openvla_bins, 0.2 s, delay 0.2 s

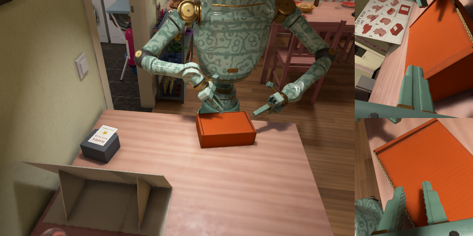R 196 -49 1178, 66 71 26, -28 55 -78, 25. L 353 -21 1157, -87 46 -18, 3 41 91, 0. Base. Camera 826, -1 -78 -63

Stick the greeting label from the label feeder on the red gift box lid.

92 129 126 110 125 148 88 121 129 123 147 127 124 0 128 128 128
